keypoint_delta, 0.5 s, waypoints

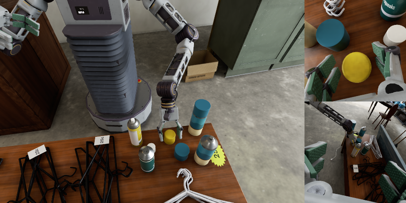R -446 238 541, 82 54 -20, -18 -9 -98, 112. L 72 679 402, 7 85 -52, -99 0 -14, 78. Camera 730, -2 73 68, 100 2 0

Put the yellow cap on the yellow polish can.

R500500500500500500500500500 L500500500523500504477500497
